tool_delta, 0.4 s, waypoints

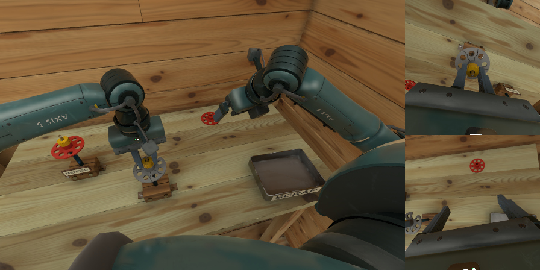R 93 322 406, -22 83 51, 91 -1 41, 110. L -142 390 290, 0 100 1, -93 0 -36, 26. Base. Head -25 46. Camera 1354, 0 71 70, 100 0 0

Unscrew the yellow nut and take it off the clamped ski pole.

R500499500 L500501501500501397475 B499500500
